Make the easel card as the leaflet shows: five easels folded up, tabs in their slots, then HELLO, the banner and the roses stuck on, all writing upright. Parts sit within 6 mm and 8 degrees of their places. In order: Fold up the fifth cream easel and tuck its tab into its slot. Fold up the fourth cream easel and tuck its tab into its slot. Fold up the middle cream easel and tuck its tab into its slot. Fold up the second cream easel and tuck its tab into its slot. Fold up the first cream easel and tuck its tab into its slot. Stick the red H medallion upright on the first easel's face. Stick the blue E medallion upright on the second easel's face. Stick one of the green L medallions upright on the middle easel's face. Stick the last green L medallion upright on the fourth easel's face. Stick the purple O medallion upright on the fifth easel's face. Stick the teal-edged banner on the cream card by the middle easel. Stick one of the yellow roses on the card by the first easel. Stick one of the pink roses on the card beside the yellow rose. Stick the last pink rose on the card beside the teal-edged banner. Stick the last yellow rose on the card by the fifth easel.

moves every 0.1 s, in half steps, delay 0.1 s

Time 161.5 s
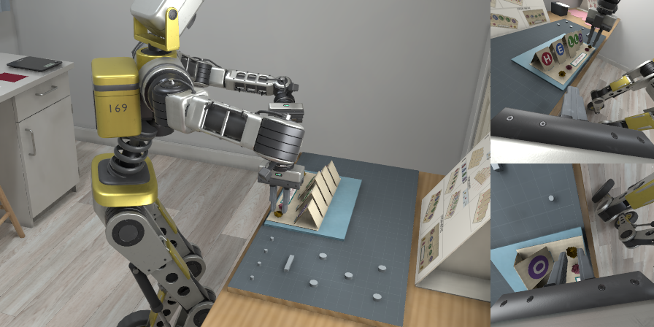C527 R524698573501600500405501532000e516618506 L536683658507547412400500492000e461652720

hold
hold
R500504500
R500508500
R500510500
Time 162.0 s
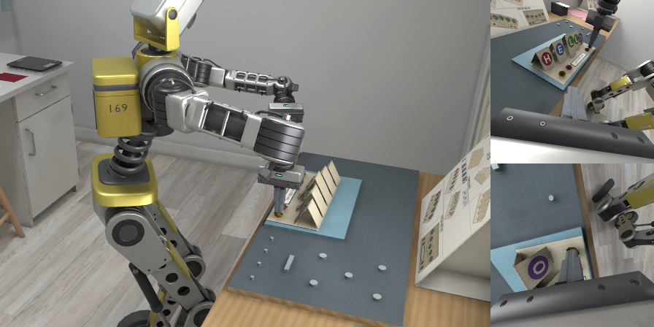C527 R524699573501600500405501532000e516618506 L536683658507547412400500492000e461652720

R500508500
hold
hold
R500502500 L500500500500500500540
R500492500500500500540 L500500500500500500540
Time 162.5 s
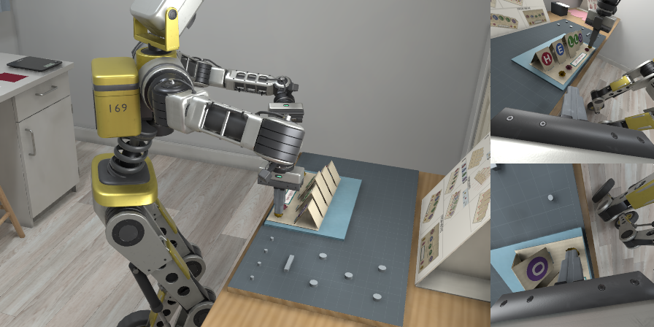C527 R524699573501600500405501532000e517619506 L535683658507547412400500492000e461652720

R497462500500500500540 L500500500500500500540
R494432500500500500540e490466490 L500500500500500500540
R489414500500500500540 L500500500500500500540
R484408502500500500531
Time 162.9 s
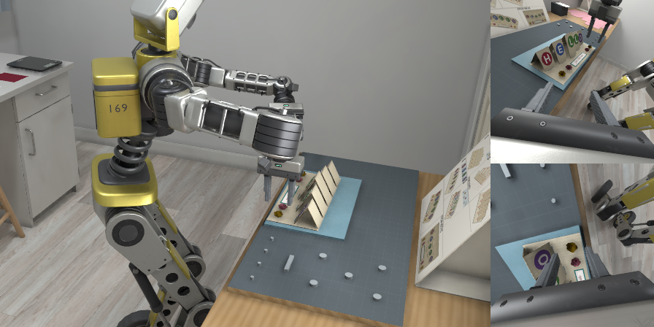C527 R523689573501600500405501533064e515615505 L535683658507547412400500492080e461652720

R482406502
R480410500
R484430502
R490454502
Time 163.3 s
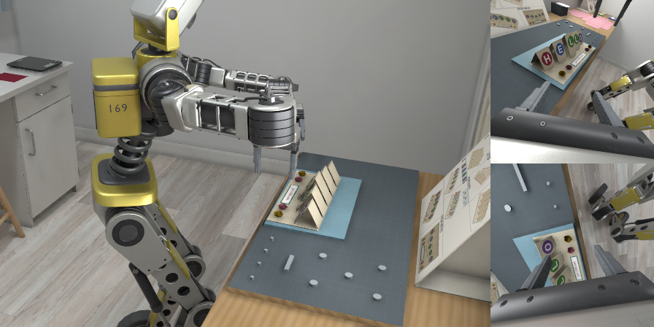C527 R519670573501600500405501532080e512608502 L535684658507547412400500492080e461652720

R494476500
hold
R500500500
hold
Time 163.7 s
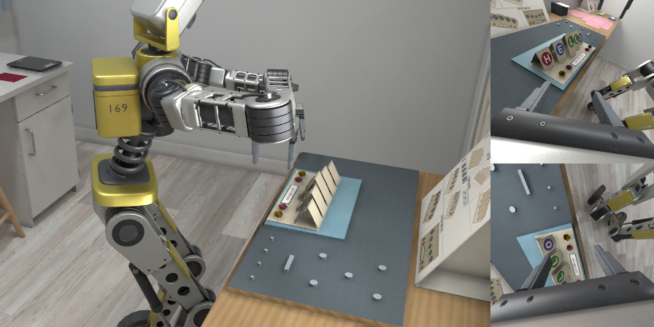C527 R518665574501600500405501532080e511606502 L535684658507547412400500492080e461652720

hold
hold
hold
hold
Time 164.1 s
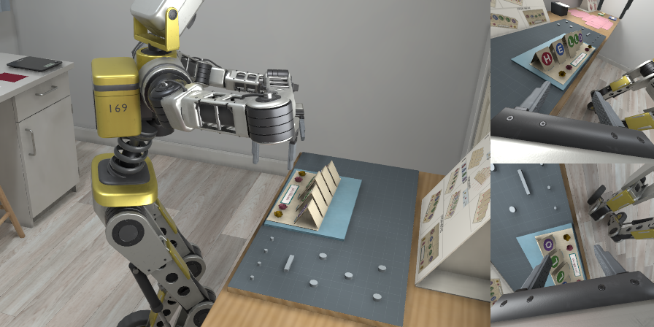C527 R518665574501600500405501532080e511606502 L535684658507547412400500492080e461652720

hold
hold
hold
hold
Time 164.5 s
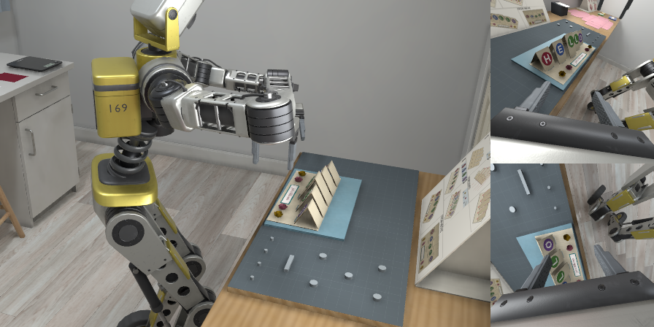C527 R518665574501600500405501532080e511606502 L536684658507547412400500492080e461652720

done
